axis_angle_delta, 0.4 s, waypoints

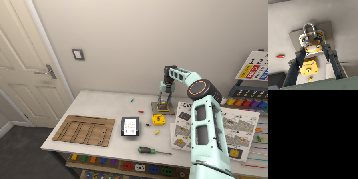R 710 1 91, 0 0 -100, 14 -99 0, 54. Base. Camera 5 146 773, 77 10 -63, 13 -99 0

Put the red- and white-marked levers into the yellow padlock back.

position: -0.1 0.0 -1.0; rotation: 0.19 0.25 -0.95 0.1; gripper: 4.7
base: 0.0 0.0 0.0
